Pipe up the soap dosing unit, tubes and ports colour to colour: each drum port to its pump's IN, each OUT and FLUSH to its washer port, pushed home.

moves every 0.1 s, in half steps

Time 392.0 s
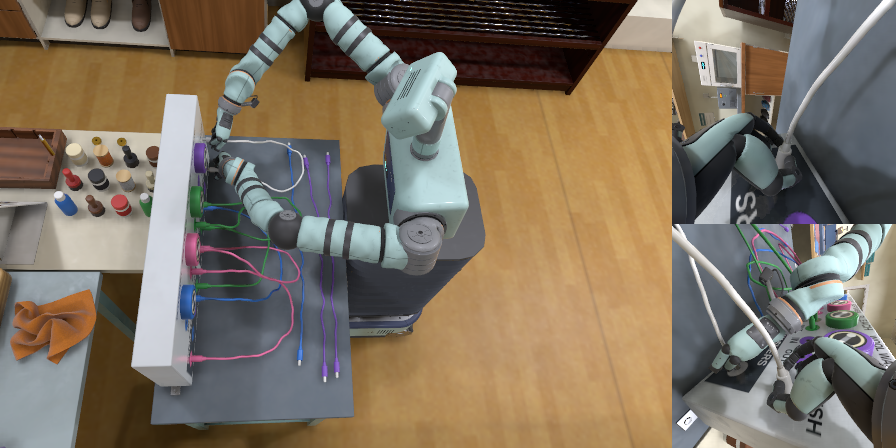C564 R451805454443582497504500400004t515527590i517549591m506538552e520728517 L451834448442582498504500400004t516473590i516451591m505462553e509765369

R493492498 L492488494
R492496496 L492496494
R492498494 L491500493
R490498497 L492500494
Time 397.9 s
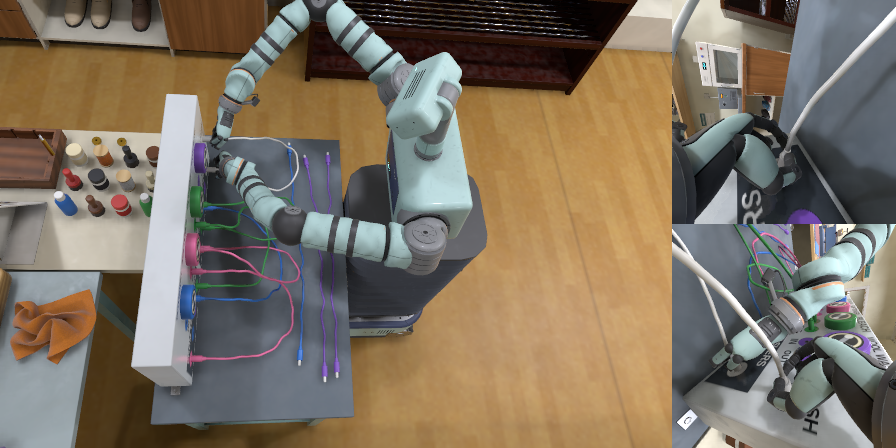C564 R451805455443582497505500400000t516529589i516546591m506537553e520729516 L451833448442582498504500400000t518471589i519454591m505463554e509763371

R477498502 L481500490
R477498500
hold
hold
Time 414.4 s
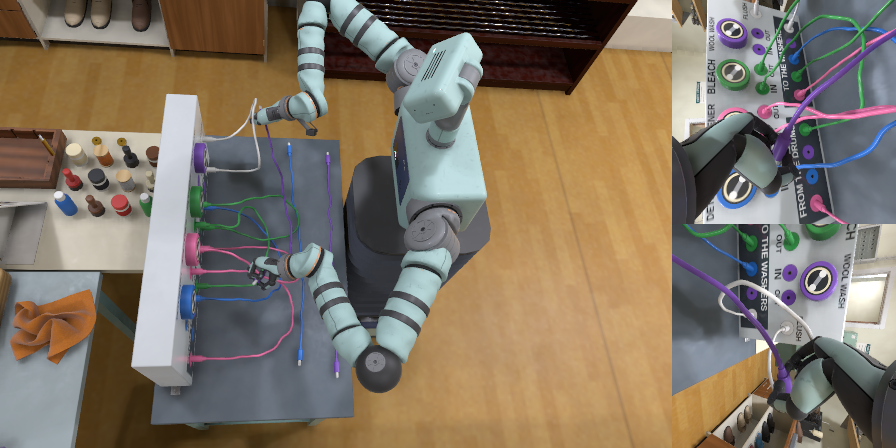C564 R486789468473576559409501458004t515527590i515550592m506538553e523725520 L489801351458579455575503434000t515469590i516456591m505462552e556745289

R490492472499464498500t500506497i501493497 L487478607504524499500t500492497i501507496
R485496465499466498500t501508497i501492496 L491480605504524499500
R484498461497466497500t501507498i501493497 L493480605504524501500
R482500462497464497500t501508497i502492496 L495480604503524501500t501492496i501507496
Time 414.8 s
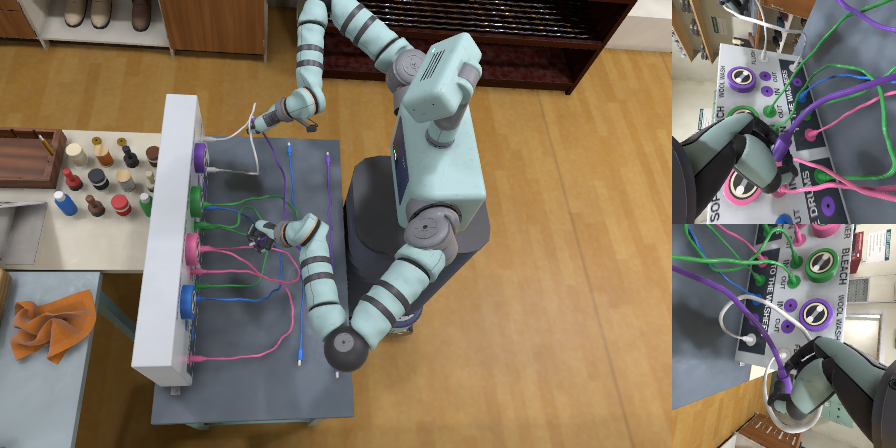C564 R483789461462577551422502438004t514527590i515550592m506538553e524726522 L486798372452580464564504423000t515468590i516457591m505462552e541750299

R481500464497464499500t501509496i502491495 L491480605503524501500e436510559
R480504467497466499500t501510495i502490495 L484480603504524501500e441502561
R478508468497466497500t501512495i501489494 L479484601504526501500t501490495i500506496
R478510468497464497500t502512495 L474492599504526501500t501489494i500507495
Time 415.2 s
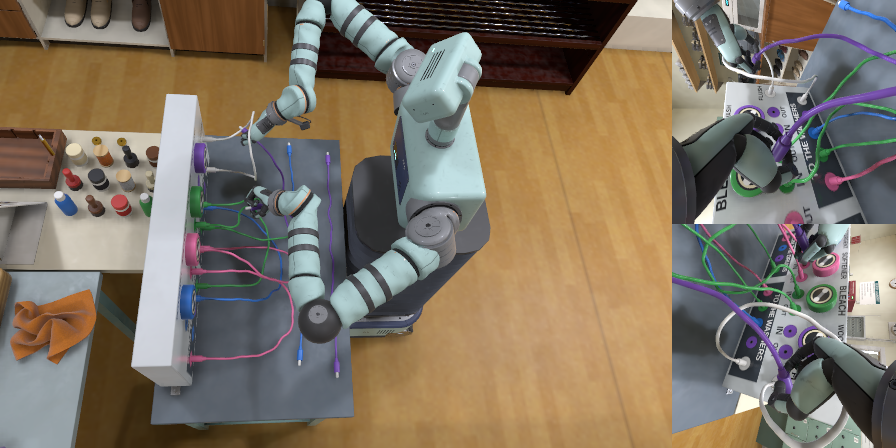C564 R477790452451578538441502419004t514527590i515550592m506538553e525728523 L483794395447581475548505413000t515468590i518459591m505462552e527752313

R477514470497464497500i502489494 L467512592504526501500t501488493i500508494
R475516471497466497500 L463540579504526501500
R475520471497466497500e493502492 L461564563504526501500t501487493i502510493
R477522470497464497500 L462580548504526501500
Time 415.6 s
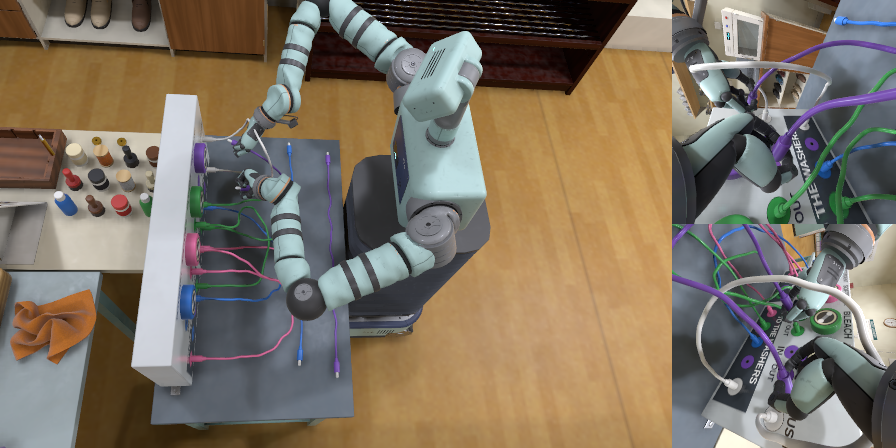C564 R470795445444580520468502405004t514528590i515550592m506538553e524729522 L473805416443581489528507404000t515467591i517459591m505462552e521758326

R477524472497466499500 L465588538504524501500
R475526473497466499500 L465592538504524501500
R473524473499464496500t501510496i502490495 L460590538504524501500
R474524475499464496500t501511495i502489494 L459588538504524501500
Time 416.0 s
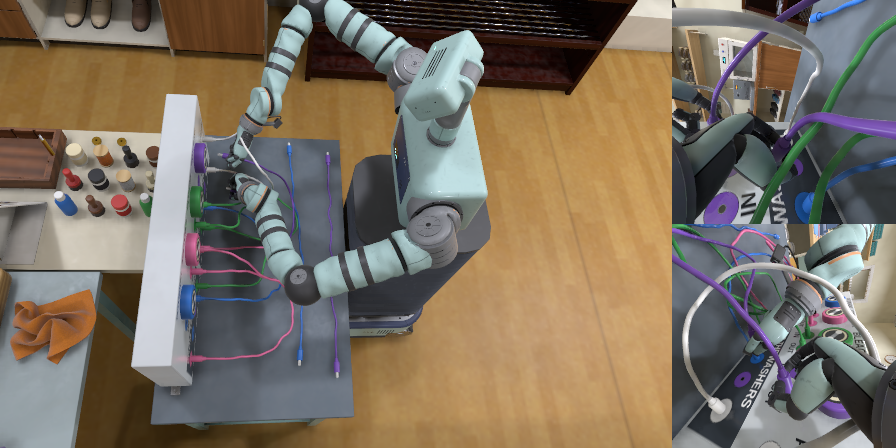C564 R464802438442582504495501400004t514528590i515550592m506538553e520729517 L464825426443582502510510401000t515467591i517459591m505462552e520766337

R467518480497472499500 L460570536503518501500
R461512486497486499500t502512494 L460538529
R469506492t502508497i502492496 L468512518
R488500496500498500500t501505498i501494497 L488500507
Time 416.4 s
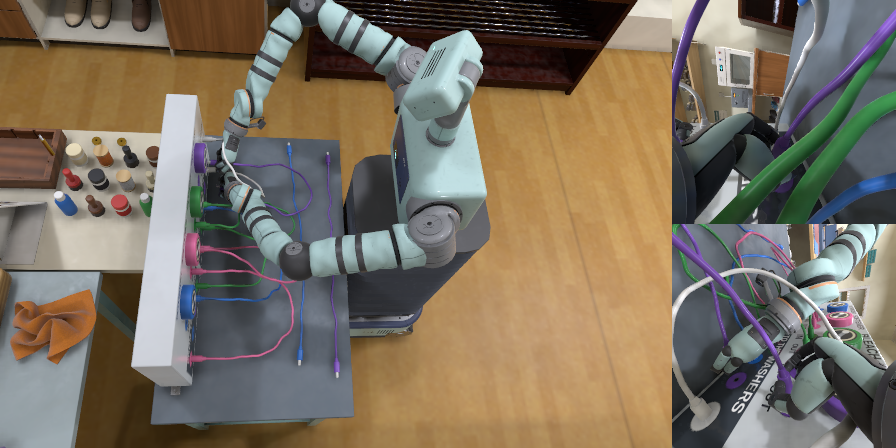C564 R456805436443582498504500400004t514527590i515550592m506538553e515723506 L456833432443582506504510401000t515467591i517459591m505462552e516765351

Lt502489494i502509494
Lt501490495i501507495
hold
hold
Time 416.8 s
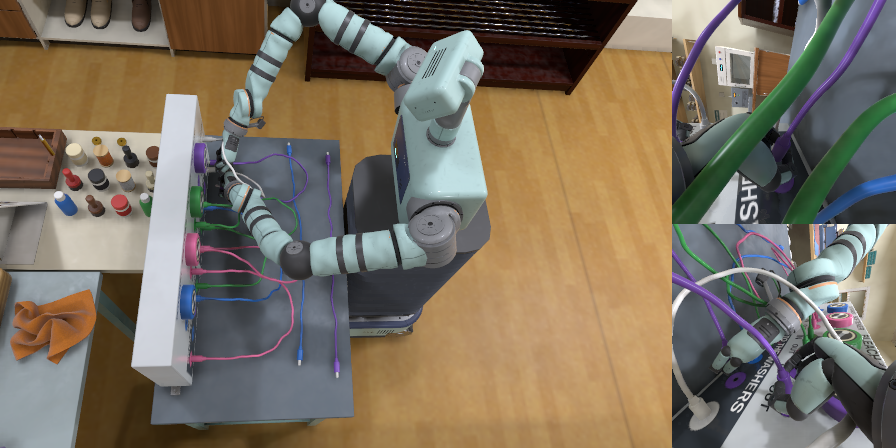C564 R456804436443582497505500400005t514527590i515550592m506538553e515722505 L457833432442582506504510401000t515467591i517459592m505462552e516765351

Li501508494
R503498497 L502498495
R503498497 L502498495
hold
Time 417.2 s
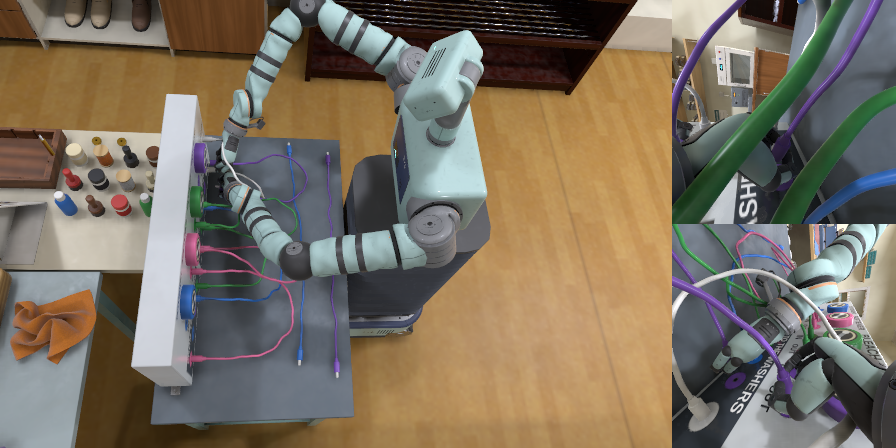C564 R456805435443582497505500400005t514527590i515550592m506538553e515722504 L456833431442582506505510401000t515467591i517459592m505462552e516765351

hold
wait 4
L510514499493506509500
L514532497486512515500
L514536497486512514500t501489494
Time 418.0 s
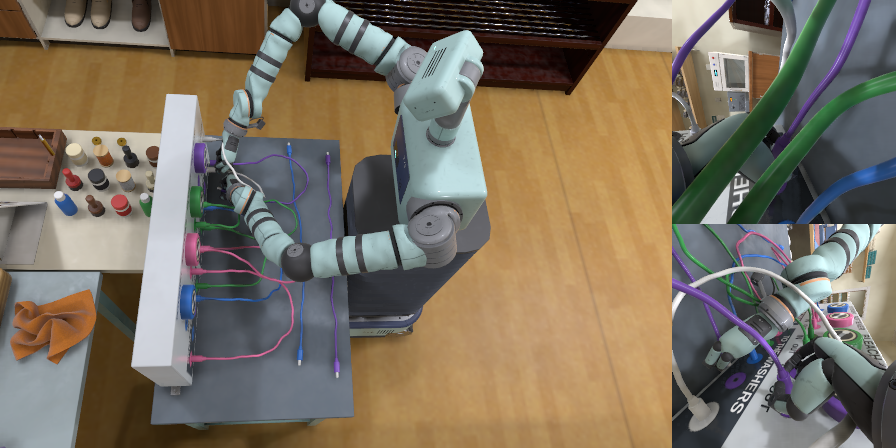C564 R456805435443582497505500400005t514527590i515550592m506538553e515722504 L457837431438578504500505400000t515467591i517459592m505462552e518768351

L512532498489508510500
L506526500496504506500t501490494
L504524499t501489494
L504512499t501490494
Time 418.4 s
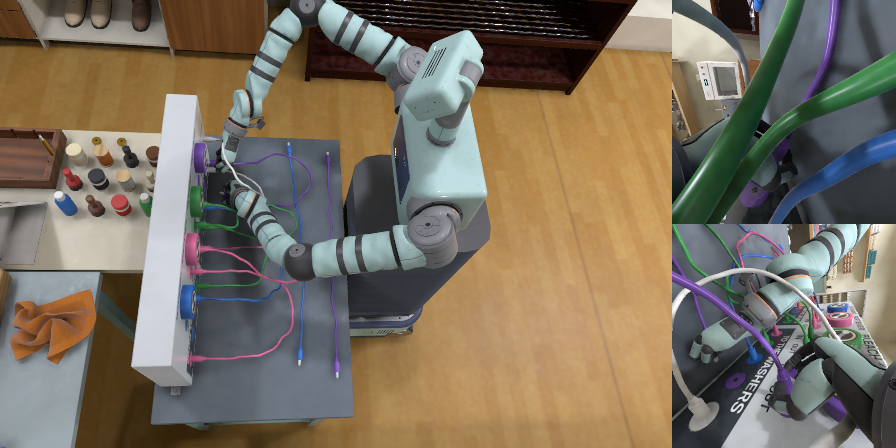C564 R456805435443582497505500400005t514527590i515550592m506538553e515722504 L458844431435576503496500400000t515467591i517459592m505462552e519773353

hold
hold
hold
hold
Lt501493495i501505495
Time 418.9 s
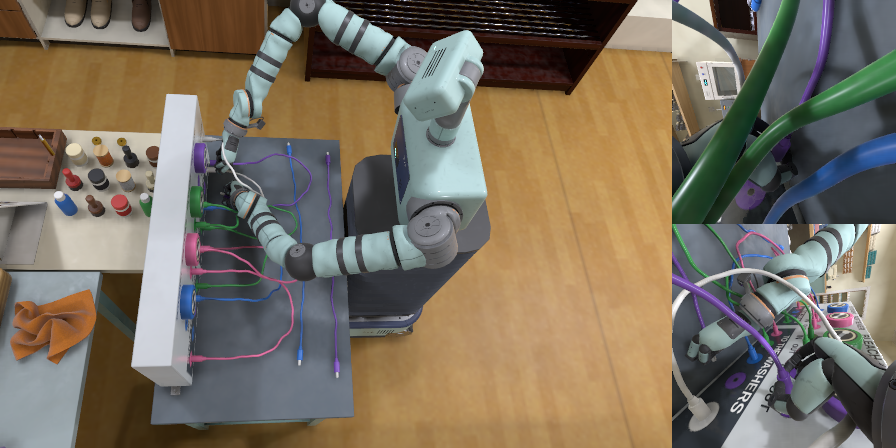C564 R456805435443582497505500400005t514527590i515550592m506538553e515722504 L459845431435576503496500400000t515467591i517459592m505462552e520773354

L501496497t500501499i499495499m500501504
Lt499511499i498484500m500503507
Lt499514500i498482500m500502509
L504496499500502500500t499514501i498485499m500500509
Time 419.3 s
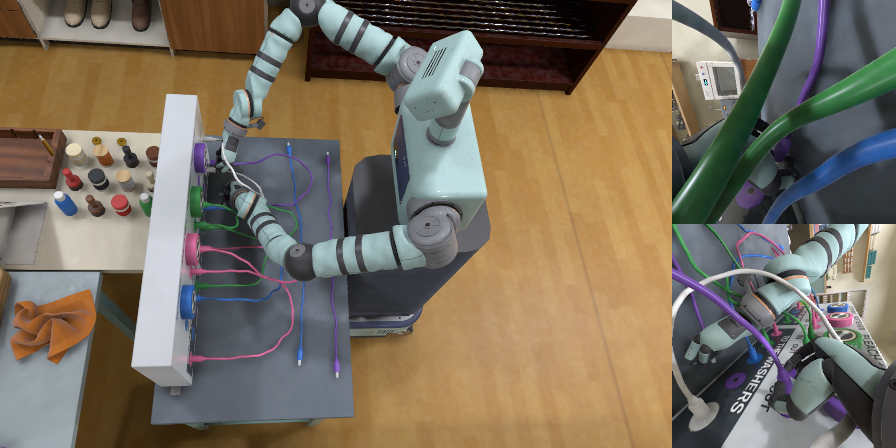C564 R456805435443582497505500400005t514527590i515550592m506538553e515722504 L458844431435576503496500400004t515473591i515449592m505464556e520773353

L508496497500504500500t499507500i499493500
L512496498501508502500t500502499i500498500
L514498497501512502500t500499499i500501500
L518498496500514500500
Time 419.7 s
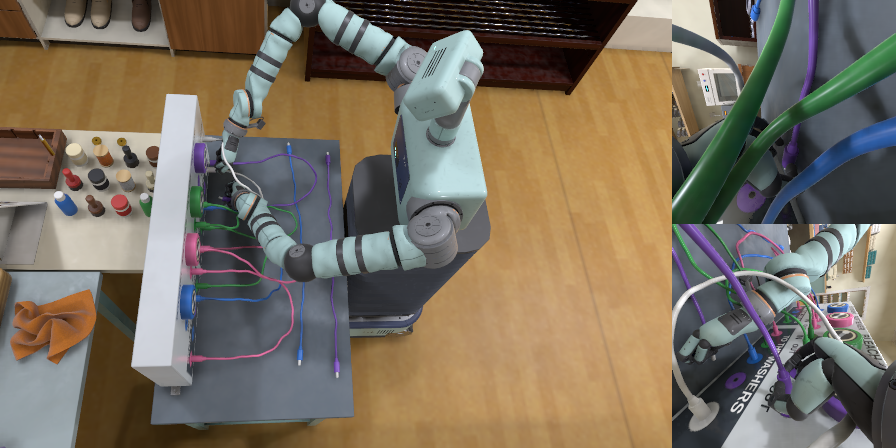C564 R456805435443582497505500400005t514527590i515550592m506538553e515722504 L460844431434575506490500400018t514482590i514439591m505463563e519772352

L519496495500516500500
L517498494502512499500
L513498495502508499500
L508498497500506500500
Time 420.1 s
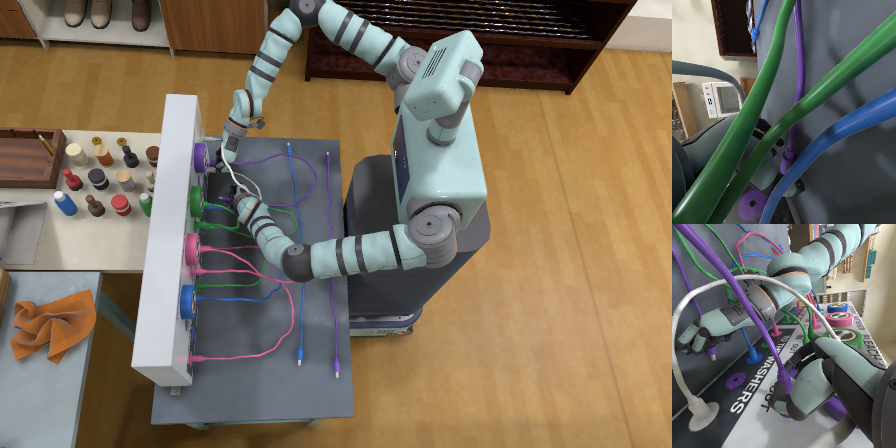C564 R456805435443582497505500400005t514527590i515550592m506538553e515722504 L463845430435575513481500402017t514481590i514440591m505463563e518769351

hold
hold
L504496499
hold
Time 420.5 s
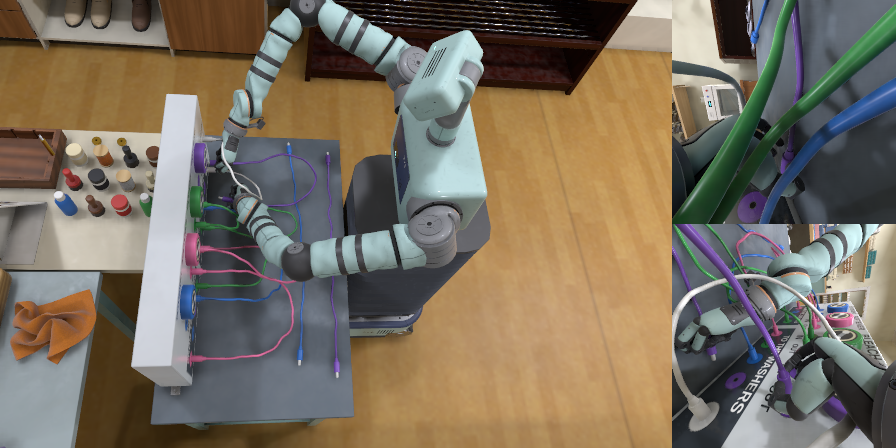C564 R456805435443582497505500400005t514527590i515550592m506538553e515722504 L463844430435575513480500402017t514481590i514440591m505463563e517768351

hold
L501498496t501496500i501505500
Rt502506498i501495498 L497500491
L497502491i501505500
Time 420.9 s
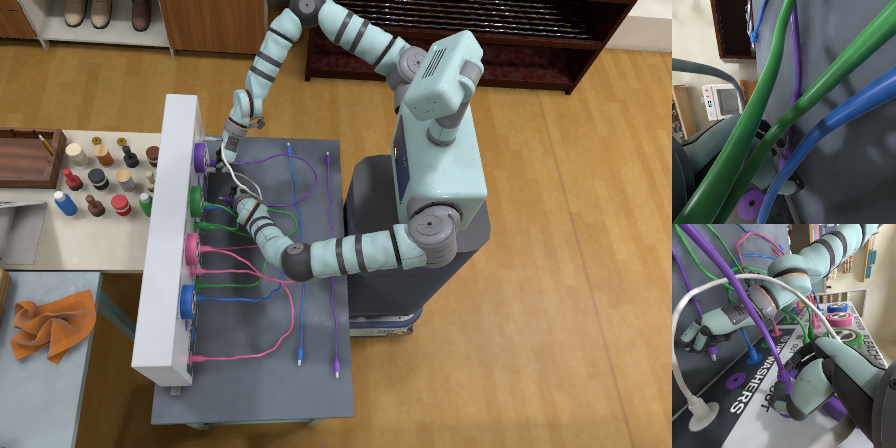C564 R456805435443582497505500400005t514527590i515550592m506538553e515722504 L463845429435575513480500402013t514479590i515443591m505463563e517768351

L498502494t500497500i500505500
L501500497i500505500
Lt500498500i500505500
Lt500497500i500505500
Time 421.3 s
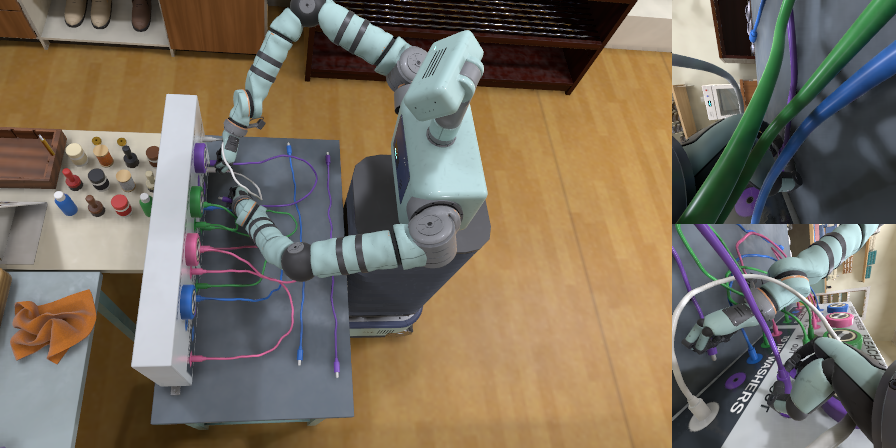C564 R456805435443582497505500400005t515527591i515550592m506538553e515722504 L462845429435575513480500402008t514476590i515449591m505463563e517768351

Lt500497500i500505500
Lt500499499i500502499m500500499
Lt501494497i501506497m500500497
L502494499501496497500t501490495i502509494
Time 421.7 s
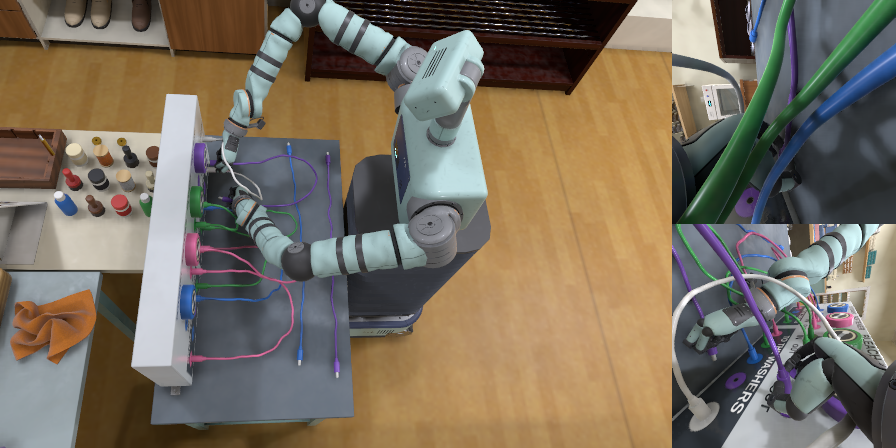C564 R456805435443582497505500400005t515527591i515550592m506538553e515722504 L462845429435575513480500402006t514475590i515450592m505463562e517768351

L502482499504492494500m500500497
L501472502506488494500i502509495m500500497
L497468503506484494500t501495499i501506498
L489466506508482493500t501496499i501505498m500500497
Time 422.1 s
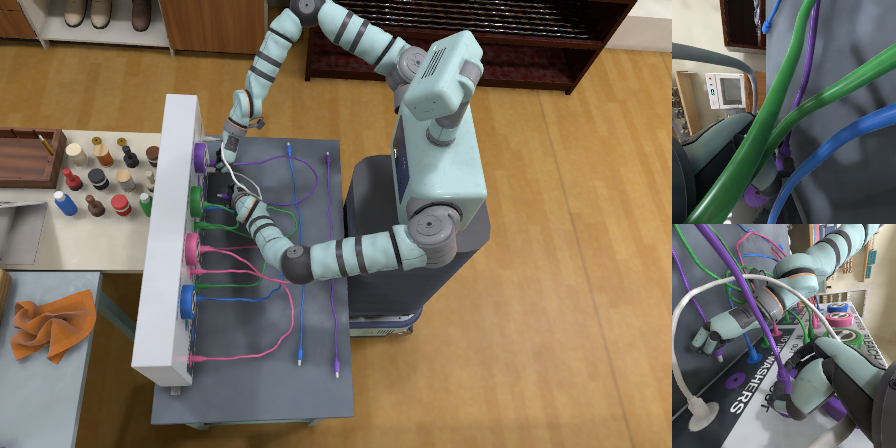C564 R456805435443582497505500400005t515527591i515550592m506538553e515722504 L462841429438578510489504401004t514474590i516451591m506463558e517767349

L484466510510482492500
L480468509508482493500m500500498
L479470507506486494500m500500498
L487478505503492497500
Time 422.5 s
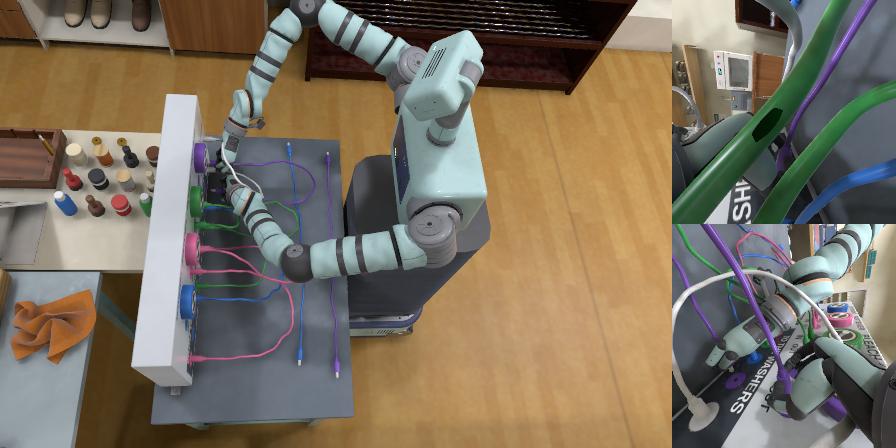C564 R456805435443582497505500400005t515527591i515550592m506538553e515722504 L457834431442581507503510401005t514474590i516451591m506463555e517766350

Lm500500498
L504496499502500499500
hold
L504496499500500500500
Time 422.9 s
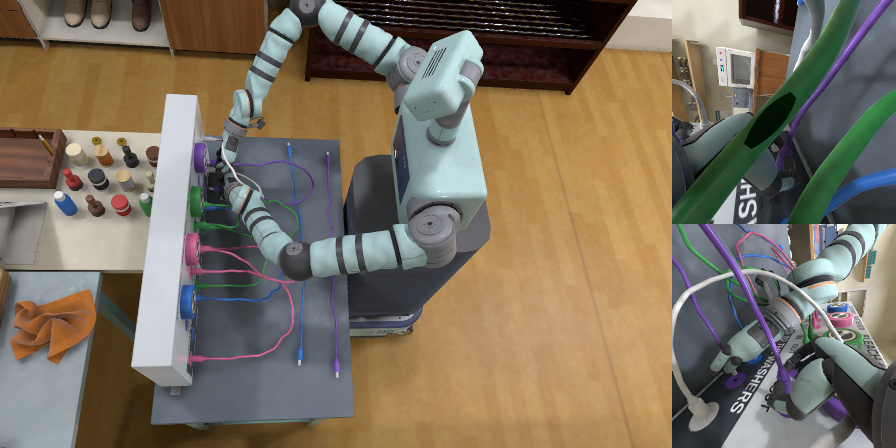C564 R456805435443582497505500400005t515527591i515550592m506538553e515722504 L456833431442581507504511401005t514474590i516451591m506463554e517765351

hold
R497498497 L498500501
R489500493 L492502501
R487500492 L489502500
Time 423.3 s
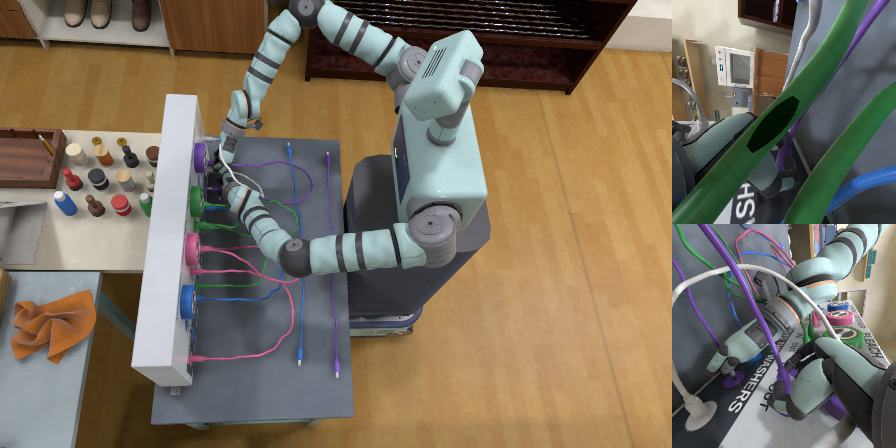C564 R454805435443582497505500400005t515527591i515550592m506538553e514722502 L455834432442581506504511401005t514474590i516451591m506463553e516765352

R490498495 L489498500
R490496497 L491498499
R493496498 L491496499
R496496499 L496494499
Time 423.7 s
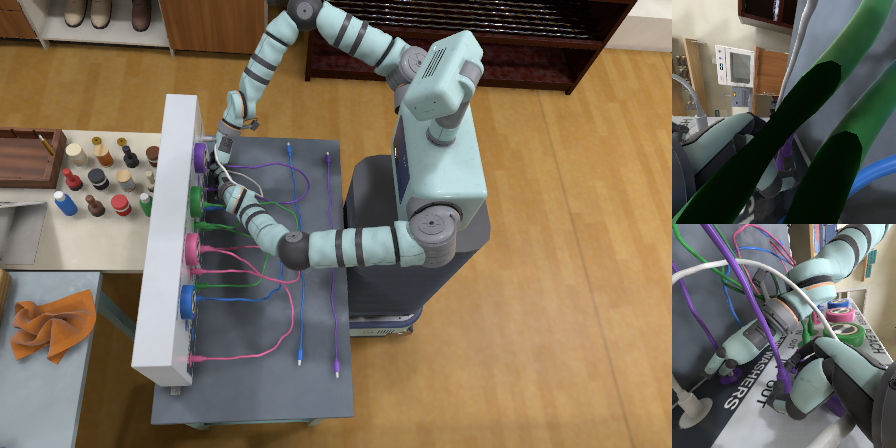C564 R452805434443582497505500400005t515527590i515550592m506538553e513720499 L452834432442581506504511401005t515474590i516451591m506463553e515762356

Rt501507497i501494497 Lm500499499
Rt500508496i501493496 L501498497t501494498i501506497
Rt501509496i502491496 Lt501493497i501508496
Rt501511495i502490495 Lt501491497i501509496
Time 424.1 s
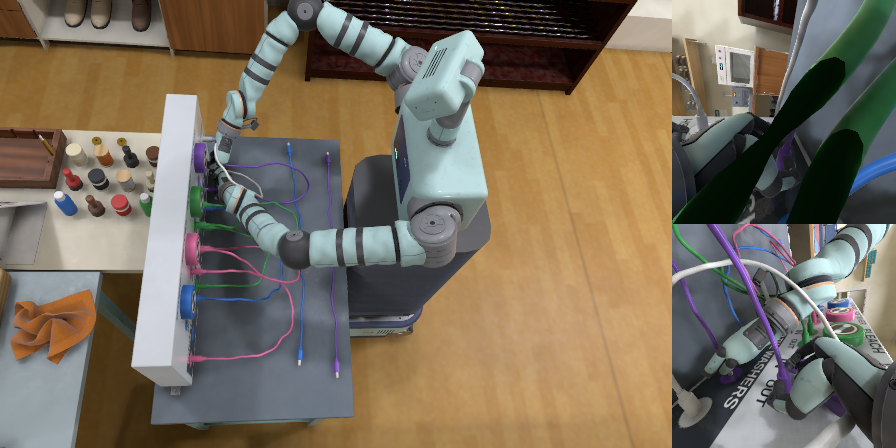C564 R452805434443582497505500400004t516527590i516550592m506538553e513720498 L452834432442581506504511401005t515474590i516451591m506462553e515762356

Lt501491496i501509495
Rt501512495i502489494 Lt501490496i501510495
L501496497t501489495i502511494
R499500498 L499494498
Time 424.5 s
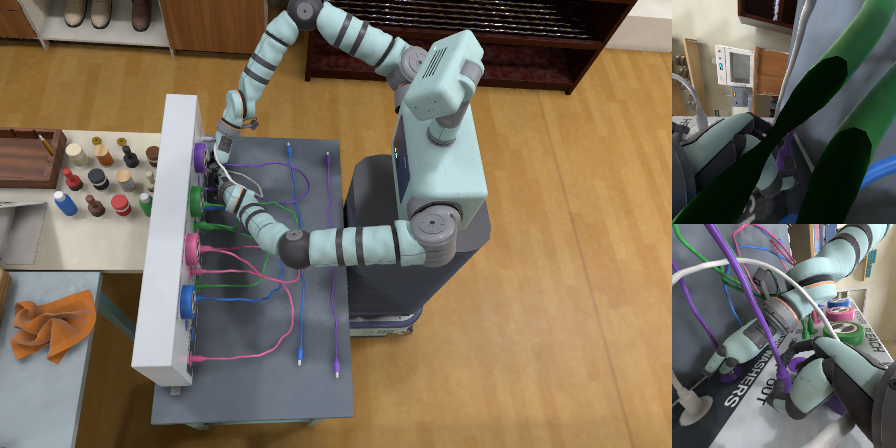C564 R452805435443582497505500400003t516528590i522548592m506538553e513720498 L452834432442581506504510401004t515474590i518452591m506462553e515762356

R499498498 L499494498
R499496496 L497494499
R496498495500500500500 L497496499
R494500496i494490493 L495498498
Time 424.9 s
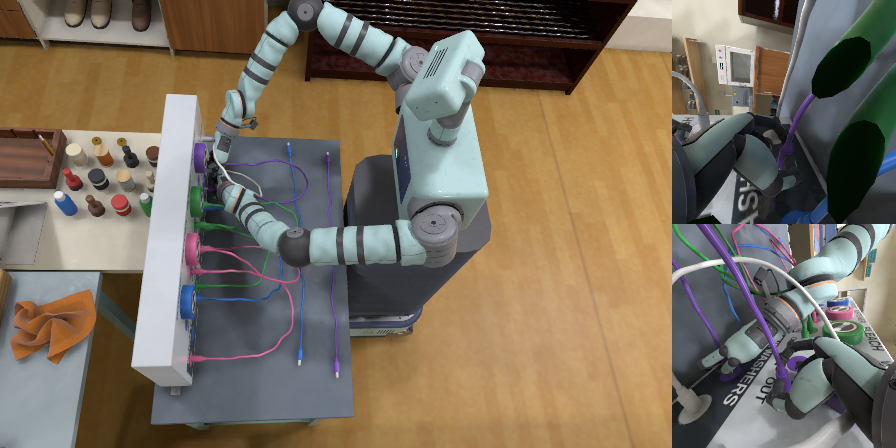C564 R451805435442582498504500400003t517528590i523548592m506538553e513720497 L451834432442581506504511401004t516474589i522453591m506462553e515761357

R494502496 L495502498
R495502498 L494500500
R495500498
hold
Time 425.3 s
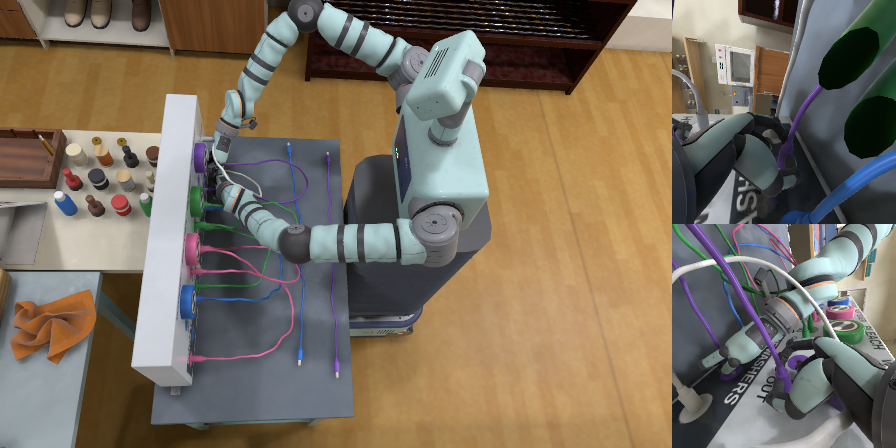C564 R451805435443582497504500400003t517528589i524548591m506538553e512720496 L451834432442581506504511401004t517474589i522452591m506462553e515760359

R496498495t501512496i494489493 Lt500490496i496510493
hold
hold
Rt502512495i499489494 Li500510494
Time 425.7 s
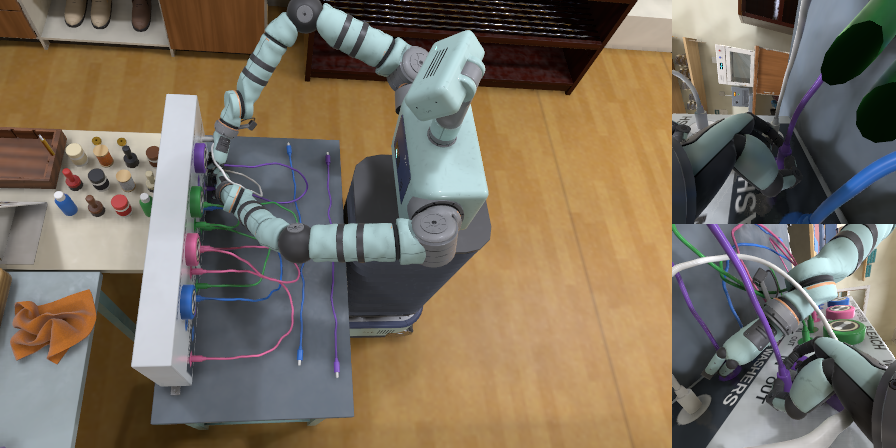C564 R450805434443582497505500400003t517528590i517549591m506538553e512720496 L451834432442581506504511401005t517474589i516451591m506462552e515760359

hold
hold
R502498499t501508497i500491496 L502496495t500493498i501507497
R504498499t500502499i499497499 Lt500498499i500502499
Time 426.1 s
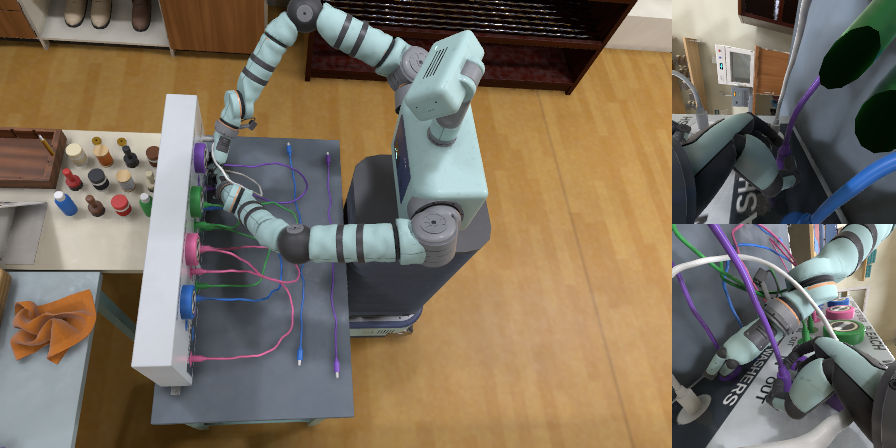C564 R451805435443582497505500400004t517528590i518549592m506538553e512720496 L451834432442581506504511401005t516474590i515451591m506462552e515760359

R506498500t500499500i499500500 L505498496t500501500i500499500
R508496499t500499500i500501500 L509496497t500502500
R515498499t500499500i500502500 L516496496t500502500i500499500
R522496501t500498499i500502499 L520496497t500503500i500498500
